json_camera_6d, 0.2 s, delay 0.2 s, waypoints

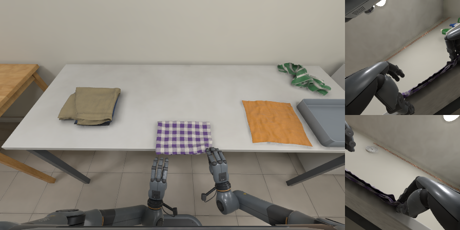R 171 170 699, -20 -67 71, -3 -72 -69, 0, tips 16 35 125, 24 51 125, 6 52 126, -13 48 121. L -37 226 673, 12 -73 67, -2 67 74, 73, tips 16 -2 124, 28 -92 125, 6 -91 125, -17 -92 122. Base. Head 0 52. Camera 1464, 0 -62 -78
{"right": {"position": [0.171, 0.170, 0.699], "rotation": [-0.980, 0.158, -0.122, -0.030, -0.721, -0.693], "gripper": 0.000, "thumb": [0.016, 0.035, 0.125], "index": [0.024, 0.051, 0.125], "middle": [0.006, 0.052, 0.126], "ring": [-0.013, 0.048, 0.121]}, "left": {"position": [-0.037, 0.226, 0.673], "rotation": [0.992, 0.108, -0.066, -0.023, 0.670, 0.742], "gripper": 0.073, "thumb": [0.016, -0.002, 0.124], "index": [0.028, -0.092, 0.125], "middle": [0.006, -0.091, 0.125], "ring": [-0.017, -0.092, 0.122]}, "base": [0.000, 0.000, 0.000], "head": [-0.001, 0.902]}

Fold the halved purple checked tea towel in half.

{"right": {"position": [0.171, 0.170, 0.699], "rotation": [-0.978, 0.165, -0.129, -0.030, -0.721, -0.693], "gripper": 0.000, "thumb": [0.019, 0.059, 0.117], "index": [0.023, 0.039, 0.120], "middle": [0.006, 0.043, 0.122], "ring": [-0.013, 0.048, 0.121]}, "left": {"position": [-0.050, 0.226, 0.679], "rotation": [0.997, 0.070, -0.037, -0.019, 0.668, 0.744], "gripper": 0.085, "thumb": [0.017, 0.005, 0.124], "index": [0.029, -0.098, 0.125], "middle": [0.006, -0.099, 0.125], "ring": [-0.018, -0.099, 0.121]}, "base": [0.000, 0.000, 0.001], "head": [-0.003, 0.902]}
